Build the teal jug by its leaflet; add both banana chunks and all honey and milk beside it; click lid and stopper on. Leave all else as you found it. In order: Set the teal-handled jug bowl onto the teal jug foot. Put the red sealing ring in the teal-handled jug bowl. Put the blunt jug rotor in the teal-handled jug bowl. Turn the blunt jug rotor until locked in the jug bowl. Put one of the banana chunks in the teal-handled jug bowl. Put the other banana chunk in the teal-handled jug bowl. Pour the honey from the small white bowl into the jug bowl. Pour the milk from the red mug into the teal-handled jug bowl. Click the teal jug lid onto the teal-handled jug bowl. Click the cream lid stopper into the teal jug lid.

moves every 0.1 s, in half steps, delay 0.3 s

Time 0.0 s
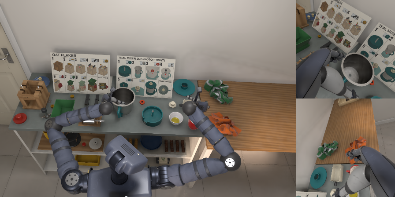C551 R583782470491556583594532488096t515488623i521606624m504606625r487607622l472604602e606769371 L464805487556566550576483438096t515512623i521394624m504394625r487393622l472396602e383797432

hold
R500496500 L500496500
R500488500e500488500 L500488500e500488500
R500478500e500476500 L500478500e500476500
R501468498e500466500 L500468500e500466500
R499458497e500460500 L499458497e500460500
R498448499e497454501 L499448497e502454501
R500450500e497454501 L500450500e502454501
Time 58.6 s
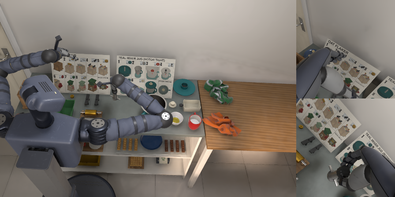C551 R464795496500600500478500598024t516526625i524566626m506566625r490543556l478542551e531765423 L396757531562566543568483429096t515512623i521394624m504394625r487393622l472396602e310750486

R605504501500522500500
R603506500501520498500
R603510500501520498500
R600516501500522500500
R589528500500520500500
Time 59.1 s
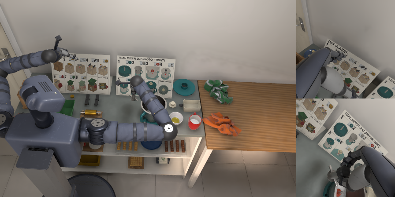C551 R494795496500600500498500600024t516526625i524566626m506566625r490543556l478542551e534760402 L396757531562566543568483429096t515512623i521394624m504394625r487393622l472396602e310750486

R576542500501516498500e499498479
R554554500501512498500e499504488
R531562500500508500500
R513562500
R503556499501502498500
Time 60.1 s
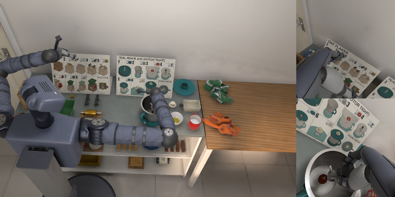C551 R524818496500600500521500598024t516526625i524566626m506566625r490543556l478542551e533758393 L396757531562566543568483429096t515512623i521394624m504394625r487393622l472396602e310750486

hold
hold
hold
R500496500
hold
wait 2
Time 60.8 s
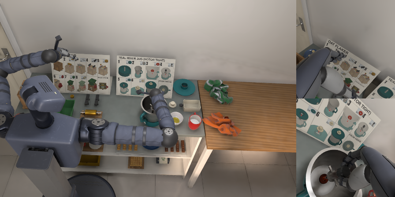C551 R524819496500600500521500598024t515527625i524566626m507566625r490543556l478542551e533758394 L396757531562566543568483429096t515512623i521394624m504394625r487393622l472396602e310750486

R498502499
R498506499t502518495
R498516499
R498524499
R498530499498500499500
R498536499
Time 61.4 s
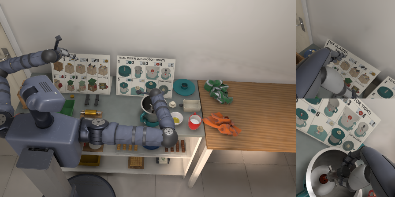C551 R524820496500600500521500598024t515527625i524566626m507566625r490543556l478542551e533758394 L396757531562566543568483429096t515512623i521394624m504394625r487393622l472396602e310750486

R498540499
R500540500
R500534500
R500528500
R498522499
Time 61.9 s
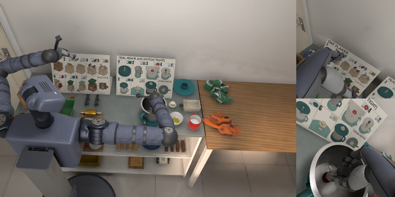C551 R524829496501600499520501598024t515527625i524566626m507566625r490543556l478542551e533759396 L396757531562566543568483429096t515512623i521394624m504394625r487393622l472396602e310750486

R498518499
R500512500
R500506500
hold
hold
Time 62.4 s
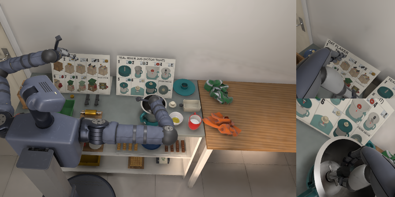C551 R523837496501600499520501598024t515527625i524566626m507566625r490543556l478542551e534761398 L396757531562566543568483429096t515512623i521394624m504394625r487393622l472396602e310750486

hold
R499504497500532500500t501509498i499495499m500496499
R499502497500564500500t500501500i500500501m500499500
R501502498500580500500t501500500i500499500m500499500
R501504498500588500500t501500500m500499500
R500502500501594498500t500501500i499498499
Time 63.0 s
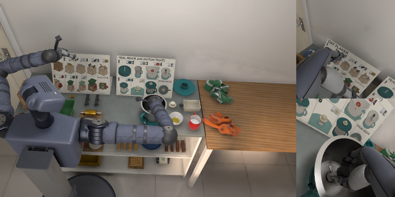C551 R523838496501600499530500595024t515527624i524566626m507567626r490543556l478542551e534762399 L396757531562566543568483429096t515512623i521394624m504394625r487393622l472396602e310750486

R500500500501596498500e490534578
R500498500501596498500m500498499
R497498501499596497500i500497499
R497500501498596499500t502503500
R499500502500594500500t502504499
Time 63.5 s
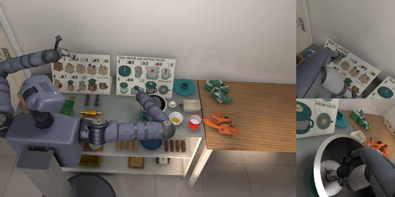C551 R524838496500600500587500550027t515526625i524568626m507567626r490543556l478542551e533769413 L396757531561566543568483429096t515512623i521394624m504394625r487393622l472396602e310750486

R499498502500572500500t502495499i499507500m500509500r500499502l500499501
R499498502498536499500t503495499i499508500m500510500r500498503l500499504
Rt502495499r500497504l500499503
Rt500498500i500502500m500501500r500499506l501499505
hold
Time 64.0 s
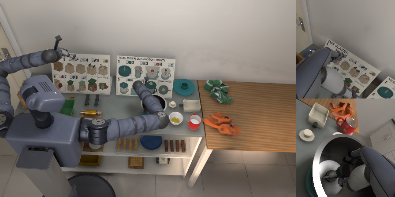C551 R523838496500600500592500460029t514524625i524568626m507568625r490543557l478541551e527778431 L396757531561566543568483429096t515512623i521394624m504394625r487393622l472396602e310750486

R500496500i500499500m500498500r500500504l500500503
R500496500500478500500t499501500l500500502
R500498500500440500500r500500502
R501500498500416500500
R500498496500408500500r500500501l501500501
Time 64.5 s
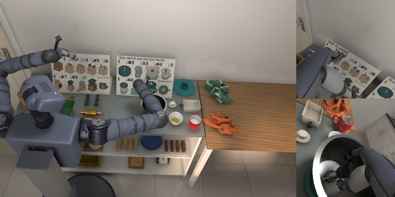C551 R523838496501600499590499456040t516519624i524574626m507574625r490541564l478540557e526778433 L396757531562566543568483429096t515512623i521394624m504394625r487393622l472396602e310750486

R499498497500406500500
R500500500499406502500
R500502500499406502500l500499501
R498500499501408503500
R498498499501412503500
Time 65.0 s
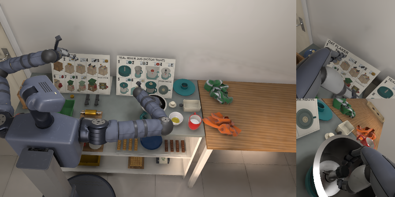C551 R524837496501600499596499529038t515520624i524573626m507573625r490540566l479540559e532772417 L396757531562566543568483429096t515512623i521394624m504394625r487393622l472396602e310750486

R500498500502416501500
R503500499502428501500
R502500501502460501500
R502498501502488501500
hold
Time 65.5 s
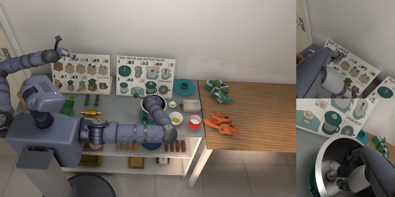C551 R523838496501600499540501592038t515520624i524573626m507573625r490540566l479539560e534762400 L396757531562566543568483429096t515512623i521394624m504394625r487393622l472396602e310750486

R500500500t500504500i500494500m500495500
hold
Rt500504500i500494500m500495500
Rt500503500i500499500m500496500
Rt500503501m500499500
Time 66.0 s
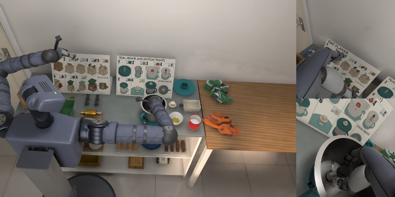C551 R524837496501600500523500597038t515520624i524573626m507573625r490540566l479539560e534761398 L396757531562566543568483429096t515512623i521394624m504394625r487393622l472396602e310750486

Rt500504500
Rt500503499i500495499m499497499r500500499l500500499
Rt501507498i499493499m499494498r500500497l501500497
R500500500500506500500t501511497i499491498m499492497
R499500497498536499500r500500497l501501497
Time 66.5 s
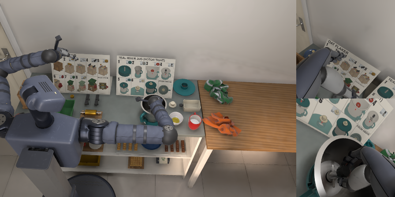C551 R524838496501600500523500597028t515525625i524569626m507568626r490540566l479539560e534761398 L396757531562566543568483429096t515512623i521394624m504394625r487393622l472396602e310750486

R499500497498564499500t501512497i499492498m500493498r500500497l501501497
R498500499500580500500r500500497
R500500500501588498500r500500497l500500498
R500500500501592498500r500500497l500500498e496532567
R500500500500592500500
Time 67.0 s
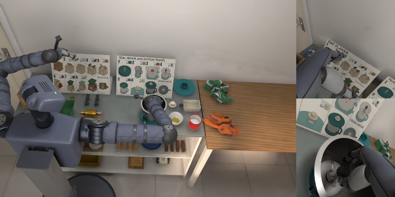C551 R524838496500600499547501588025t514527624i524567626m506567625r490540562l479540556e534763401 L396757531561566543568483429096t515512623i521394624m504394625r487393622l472396602e310750486

R500500500500592500500t502512497i498492498r500501498l500501498
R501500498499592497500
R501500498499592497500
R501500498500590500500t502511497i499493498m500495498r500501499l500501499
R501500498500564500500t501505499i500497499m500498499
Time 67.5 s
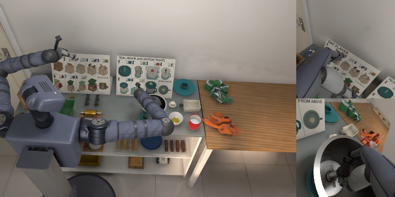C551 R523838496500600500598500521025t514526624i524566626m506566625r490540558l479540553e532771418 L396757531561566543568483429096t515512623i521394624m504394625r487393622l472396602e310750486

R501500498498526499500t500499500i500501500m500501500r500500501l500500501
Rt500499500i500502500m500502500r500499501l500499501
Rt500498500i500504500m500503500
Rt500497500i500504500m500504500
Rt500496500i500506500m500505500r500500502l500500502
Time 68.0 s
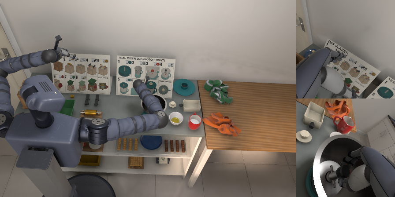C551 R524838496501600500591499458026t514524624i524566625m506566625r490541557l478541552e527778432 L396757531561566543568483429096t515512623i521394624m504394625r487393622l472396602e310750486

Rt501497500m500504500r500498503l500500503
Rt501499500r500500505l500499503
R498498499r500500504l500500502
Rr500501503l500500502
R500500500500472500500r500500502
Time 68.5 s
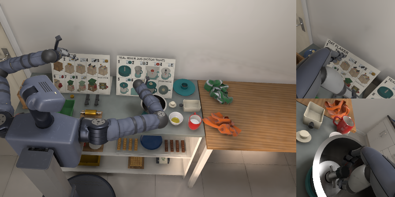C551 R524838496501600499591499459037t514520624i524573625m506572625r490540560l478540554e527778432 L396757531562566543568483429096t515512623i521394624m504394625r487393622l472396602e310750486

R502500501500434500500r500500502l501500502
R500500500499414502500l501499503
R499500497499408502500
R499498497500408500500i499499500
R498498499502408501500
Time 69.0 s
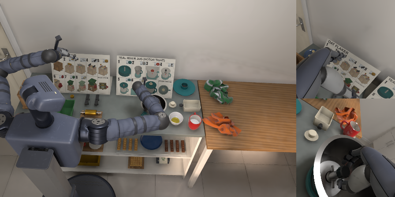C551 R524838496501600500598499482038t515520624i524574625m506573625r491540565l478540557e529776427 L396757532562566543568483429096t515512623i521394624m504394625r487393622l472396602e310750486

R497500501501408503500
R498500499499408502500
R500498500500414500500
R501500498502422501500
R500500500501436503500
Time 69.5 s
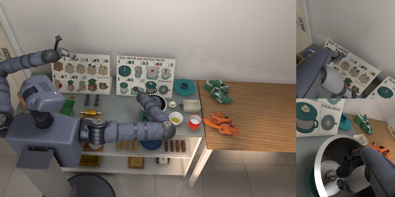C551 R523838496501600499577500564038t515520624i523573625m506573625r491540566l479539560e533767408 L396757531562566543568483429096t515512623i521394624m504394625r487393622l472396602e310750486

R502498501501464503500
hold
hold
Rt500505500i500495500m500496500
hold
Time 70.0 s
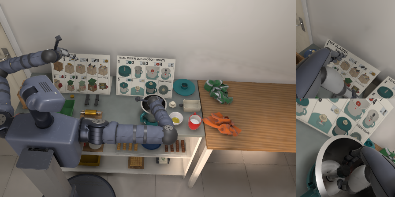C551 R523838496501600499523501597038t515520624i523573625m506573625r491540566l479539560e534761399 L396757531562566543568483429096t515512623i521394624m504394625r487393622l472396602e310750486

Ri500495500m500496500
Rt500504500i501500500m500496500
Rm500496500
Rt500501500i500497500m500499500
Rt501504499i499495499m500498499r500500499l500500499
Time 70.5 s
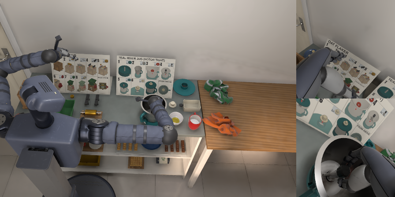C551 R524838496500600499523501597030t515524624i523569626m506569625r491540566l479539560e534761399 L396757531562566543568483429096t515512623i521394624m504394625r487393622l472396602e310750486

Rt501509498i499493499m500496498r500500497l501500497
R498500499500510500500t501507498i499495498
R498500499500538500500t501508499i499494499m500495499r500500497l501500497
R500500500500564500500r500500497
R500500500501580498500t501508498l500500498
R500500500501590498500t501510497i499493498m500494498r499500497l500500498
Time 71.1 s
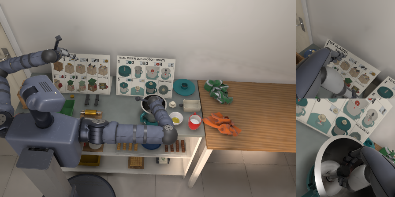C551 R524838496500600499530501595026t515527624i524568625m506568625r491540563l479539557e534761399 L396757531561566543568483429096t515512623i521394624m504394625r487393622l472396602e310750486

R500500500501592498500t501511497i499492498l500500498e496532567
R500500500500592500500r500501497l500501498
R500500500500592500500r500501498l500501498
R501500498498592499500t502512497
R501500498498592499500
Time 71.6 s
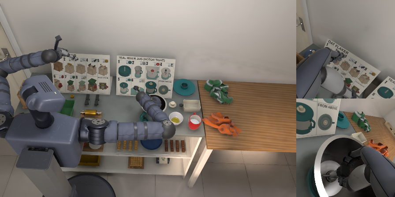C551 R523838496500600500589500545025t515527624i524567626m506567625r490540559l479539554e533768411 L396757531561566543568483429096t515512623i521394624m504394625r487393622l472396602e310750486

R501500498499590497500t502508498i499496499m500496499r500501499l500501499
R501500498498560499500t502509498
R501500498498522499500m500497499r500501499l500501499
Rt501509498r499502499
hold
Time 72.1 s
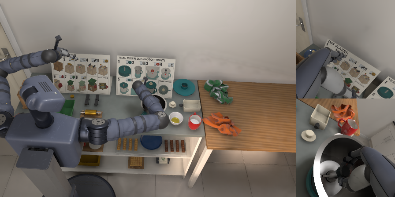C551 R523838496501600500595499468025t515526624i524567626m506566625r490541557l478541552e527777430 L396757531561566543568483429096t515512623i521394624m504394625r487393622l472396602e310750486

Rt501508498
Rt500503500i500498500m500499500r500499500
Rt500499500i500501500m500501500
Rt500498500i500502500m500502500
Rt500498500i500504500m500503500
Rt500497500i500505500m500505500
Rt500497500
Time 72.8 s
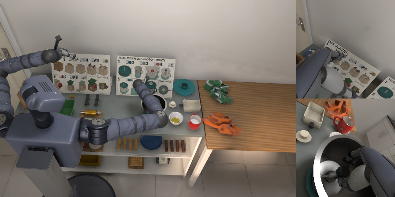C551 R523838496501600499591499459027t515525624i524567626m507567625r490542556l478542551e526778432 L396757531562566543568483429096t515512623i521394624m504394625r487393622l472396602e310750486

Ri500503500m500503500r500500501l500499501
Rt500499500i500501500r501498503l500499504
Rr500499506l500499503
R500498500502498501500r500499504l501499505
R500500500500468500500l501499504
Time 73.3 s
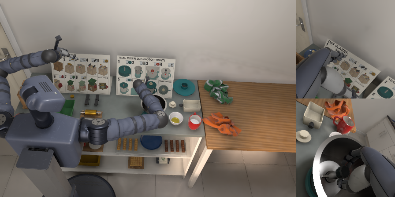C551 R524838496501600499591499459037t515521624i524573626m507572625r490542556l478541551e526778432 L396757531562566543568483429096t515512623i521394624m504394625r487393622l472396602e310750486

R500500500500428500500r500501504l500500503
R499500497499408502500l500500502
R499498497499404502500
R498498499500402500500r500500502
R500500500500402500500l501500501
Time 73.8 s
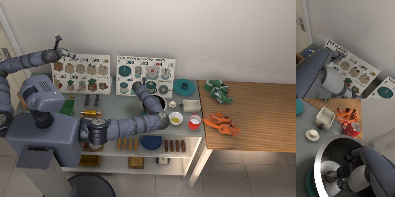C551 R524838496501600499597499476038t515520624i524573626m507573625r490540562l478540557e529776427 L396757531562566543568483429096t515512623i521394624m504394625r487393622l472396602e310750486

R500500500499404502500r500499501
R498500499501404503500
R499500497501412503500
R501498498501424503500l500499500
R502498501502430501500
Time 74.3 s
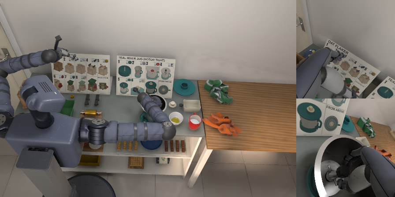C551 R524838496501600498572500570038t515520624i524573626m507573625r490541566l479540559e533766407 L396757531562566543568483429096t515512623i521394624m504394625r487393622l472396602e310750486

R502500501502436501500
R502500501499442502500
R502498501500444500500
R499498502502458501500
R499500502502482501500
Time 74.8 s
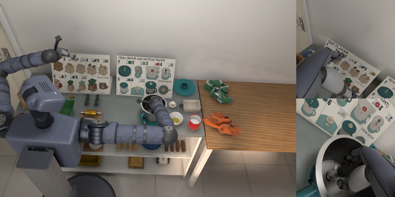C551 R523838496501600499506501600038t515520624i524573626m507573625r490540566l479539559e534761398 L396757531562566543568483429096t515512623i521394624m504394625r487393622l472396602e310750486

hold
Rt500501500i500498500m500499500
Rt500505500i500494500m500495500
Ri500494500
Rt500504500i500494500m500495500
